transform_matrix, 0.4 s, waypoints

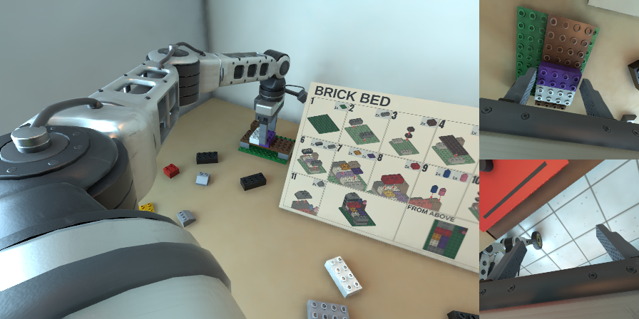R 378 -530 184, 0 0 -100, 0 -100 0, 110. L 510 509 60, 0 0 -100, -88 -48 0, 69. Base. Head 54 40. Camera 89 69 469, 44 62 -65, 81 -58 0
right matrix: 1.000 0.001 0.000 0.378 0.001 -1.000 0.000 -0.530 0.000 0.000 -1.000 0.184; gripper: 0.110
left matrix: 0.478 -0.878 -0.001 0.510 -0.878 -0.478 0.004 0.509 -0.004 -0.001 -1.000 0.060; gripper: 0.069
base: 0.000 0.000 0.000
head: 0.951 0.705

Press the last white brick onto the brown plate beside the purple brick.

left matrix: 0.565 -0.825 -0.004 0.466 -0.825 -0.565 -0.002 0.473 -0.001 0.004 -1.000 0.122; gripper: 0.085
